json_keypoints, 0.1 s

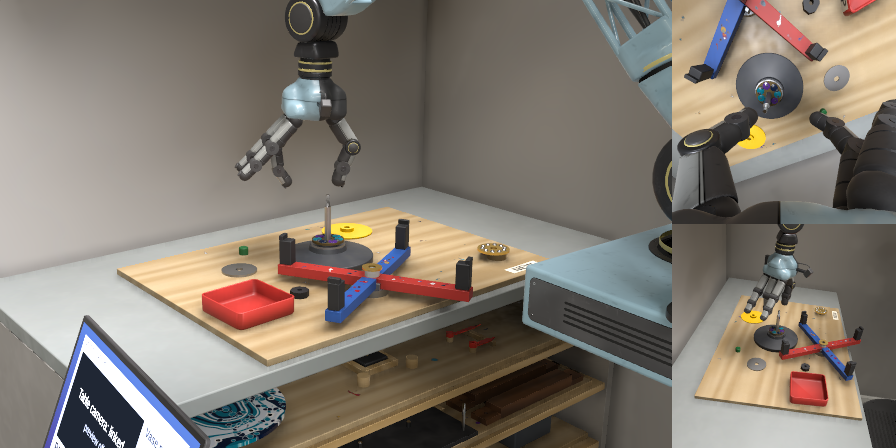R 746 158 177, 1 3 -100, 44 90 3, 72, tips 0 -49 176, 30 123 158, 0 46 178, -30 124 158. Camera -523 1038 559, 77 -57 -29, -59 -81 0
{"arm": {"points": [744.6, 154.2, 297.1, 726.4, 116.6, 175.6, 766.4, 198.8, 178.6], "thumb": [0.0, -48.5, 175.7], "index": [30.3, 123.3, 158.3], "middle": [0.0, 46.3, 178.0], "ring": [-30.3, 123.7, 158.0]}}

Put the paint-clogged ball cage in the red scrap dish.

{"arm": {"points": [739.7, 126.2, 258.9, 719.6, 88.7, 137.6, 761.8, 170.8, 140.4], "thumb": [0.0, -48.1, 175.7], "index": [30.3, 125.9, 155.8], "middle": [0.0, 46.0, 178.1], "ring": [-30.3, 125.1, 157.2]}}
